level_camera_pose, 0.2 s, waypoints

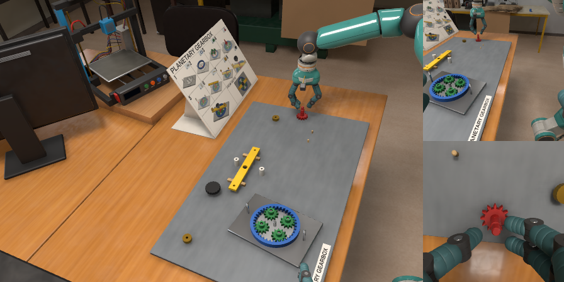R 240 769 1054, -2 100 1, -96 -2 28, 22, tips 0 -20 146, 12 19 146, -12 19 147. L 163 617 308, 23 26 94, 97 5 -25, 126, tips 0 75 145, 12 -74 147, -12 -74 147. Base. Camera 1575, -8 65 76, 99 12 0
R560692514498600501404498528022t500500500i500500500m500500500 L541654327523526594597505475126t500500500i500500500m500500500 B500500500

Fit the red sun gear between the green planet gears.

R560695514499600501404499528022
